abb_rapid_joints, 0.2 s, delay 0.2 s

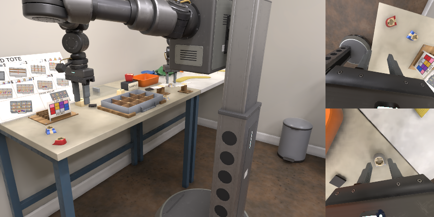R joints 90 51 -116 86 -64 1 -20, 521 -444 36, 0 0 -100, -56 -83 0, 46. L joints 113 73 -119 133 -80 0 58, 349 434 152, 0 0 -100, 100 -1 0, 46. Torso joints 752. Base. Camera -394 970 425, 54 -77 -33, -82 -57 1
T_ROB_R: MoveAbsJ [89.8,50.9,-115.8,86.2,-64.1,1.5,-20.3], vmax, fine, tool0;
T_ROB_R: g_MoveTo 45.5;
T_ROB_L: MoveAbsJ [113.1,72.6,-119.3,133.0,-80.2,0.1,58.1], vmax, fine, tool0;
T_ROB_L: g_MoveTo 45.9;
Set_torso [751.6];
Set_base [0.0,0.0,0.0];

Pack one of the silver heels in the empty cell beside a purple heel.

T_ROB_R: MoveAbsJ [87.7,50.3,-115.9,84.7,-62.3,0.9,-21.0], vmax, fine, tool0;
Set_base [-0.2,0.0,0.0];
